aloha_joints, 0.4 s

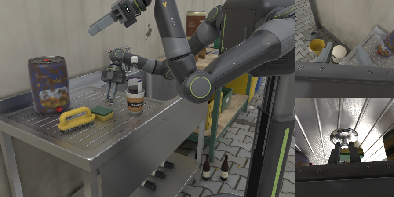R joints 32 24 79 48 -92 -51, 625 -263 330, 25 43 -87, -86 51 0, 19. L joints 60 12 105 12 -104 -164, 685 168 690, 84 -11 -53, -9 -99 6, 55. Torso joints 803. Camera 695 904 756, -20 -91 -35, -98 22 0
[1.043, 0.204, 1.833, 0.201, -1.821, -2.868, 0.50, 0.557, 0.415, 1.376, 0.839, -1.612, -0.886, 0.18, 0.803]

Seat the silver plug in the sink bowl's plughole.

[1.043, 0.205, 1.832, 0.201, -1.820, -2.868, 0.50, 0.391, 0.639, 1.602, 0.991, -1.579, -0.659, 0.12, 0.803]
